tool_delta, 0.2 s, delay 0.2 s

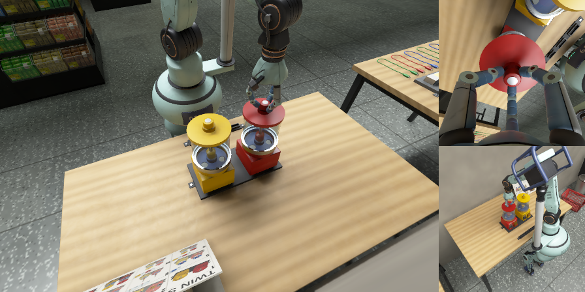R 129 418 529, 0 100 0, -39 0 92, 31, tips 0 -24 146, 20 11 146, -20 12 146. Base. Camera 718, -2 76 65, 100 3 0

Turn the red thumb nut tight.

R499501500501500532478t500529484i465480474m535480474 B500500500
